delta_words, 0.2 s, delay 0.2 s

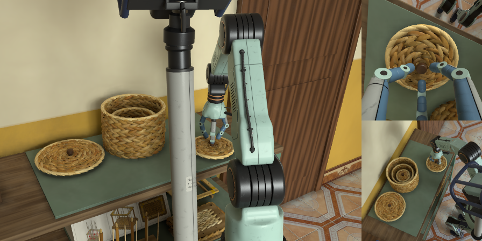R 146 653 1223, 0 100 0, -92 0 -40, 35, tips 0 -24 147, 22 13 147, -22 13 147. Base. Camera 717, 2 43 90, 100 -4 0

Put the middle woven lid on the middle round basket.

R down 17 tipaway 0 close 30t500510499i491495499m510494499
